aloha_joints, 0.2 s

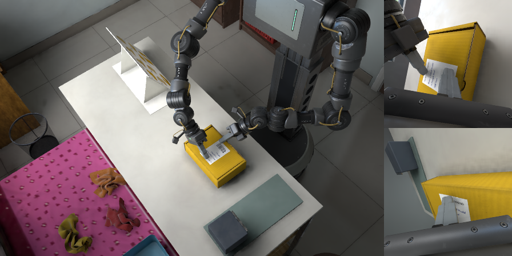R joints 58 5 -89 45 -36 14 131, 595 51 90, 9 70 -71, -8 -71 -70, 0. L joints 9 19 -45 101 -7 -45 -45, 490 50 96, 63 -43 -65, -69 9 -72, 0. Torso joints 876. Base. Camera 1098 642 1522, -33 -43 -84, -72 69 -7
[0.149, 0.329, -0.787, 1.766, -0.118, -0.786, -0.789, 0.00, 1.017, 0.088, -1.561, 0.794, -0.621, 0.237, 2.286, 0.00, 0.876, 0.000, 0.000, 0.000]

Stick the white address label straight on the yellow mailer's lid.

[0.199, 0.348, -0.738, 1.729, -0.233, -0.764, -0.709, 0.00, 1.015, 0.071, -1.572, 0.757, -0.623, 0.246, 2.283, 0.00, 0.875, 0.000, 0.000, 0.000]
